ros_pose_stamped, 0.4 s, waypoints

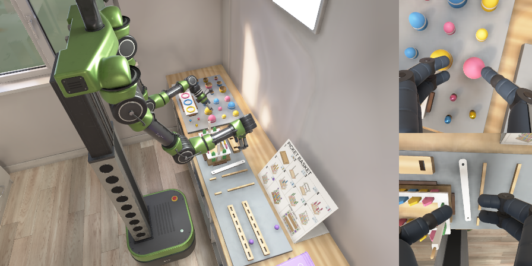R 573 -70 955, 0 -2 -100, 13 -99 2, 32, tips 0 -25 130, 12 23 130, -12 24 130. L 530 367 904, 45 18 -87, 16 -98 -12, 43, tips 0 31 145, 12 -30 146, -12 -29 146. Base. Camera 178 -983 2070, 13 69 -71, 96 -26 -7
right_pose: {position: {x: 0.5731, y: -0.0704, z: 0.9549}, orientation: {x: 0.998, y: 0.063, z: -0.001, w: 0.012}}
right_gripper: {position: 0.0316}
right_thumb: {thumb_x: 0.0000, thumb_y: -0.0251, thumb_z: 0.1296}
right_index: {index_x: 0.0115, index_y: 0.0234, index_z: 0.1305}
right_middle: {middle_x: -0.0115, middle_y: 0.0238, middle_z: 0.1305}
left_pose: {position: {x: 0.5300, y: 0.3667, z: 0.9043}, orientation: {x: -0.966, y: -0.062, z: -0.237, w: 0.080}}
left_gripper: {position: 0.0434}
left_thumb: {thumb_x: 0.0000, thumb_y: 0.0309, thumb_z: 0.1453}
left_index: {index_x: 0.0115, index_y: -0.0300, index_z: 0.1463}
left_middle: {middle_x: -0.0115, middle_y: -0.0293, middle_z: 0.1461}
base: {forward: 0.0000, left: 0.0000, turn_left: 0.000}

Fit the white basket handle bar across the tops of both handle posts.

right_pose: {position: {x: 0.5724, y: -0.0705, z: 0.7919}, orientation: {x: 0.998, y: 0.057, z: 0.001, w: 0.013}}
right_gripper: {position: 0.0315}
right_thumb: {thumb_x: 0.0000, thumb_y: -0.0248, thumb_z: 0.1298}
right_index: {index_x: 0.0115, index_y: 0.0237, index_z: 0.1306}
right_middle: {middle_x: -0.0115, middle_y: 0.0241, middle_z: 0.1306}
left_pose: {position: {x: 0.5303, y: 0.3666, z: 0.9042}, orientation: {x: -0.966, y: -0.062, z: -0.237, w: 0.080}}
left_gripper: {position: 0.0437}
left_thumb: {thumb_x: 0.0000, thumb_y: 0.0312, thumb_z: 0.1450}
left_index: {index_x: 0.0115, index_y: -0.0304, index_z: 0.1463}
left_middle: {middle_x: -0.0115, middle_y: -0.0294, middle_z: 0.1461}
base: {forward: 0.0001, left: 0.0001, turn_left: 0.000}
